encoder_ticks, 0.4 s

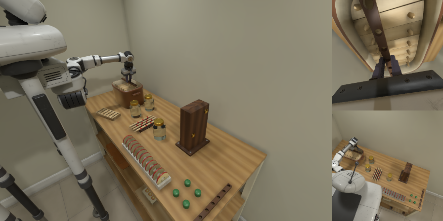R joints -70 99 92 87 100 92 81, 758 329 991, 4 34 -94, -99 13 0, 18. Torso joints 667. Base. Camera 73 -778 1456, 61 60 -53, 68 -73 -4
1249,3180,3096,3037,3185,3091,2969,18,667,0,0,2048

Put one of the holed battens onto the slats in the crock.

1300,3165,3114,2975,3196,3078,2978,1,667,0,0,2048
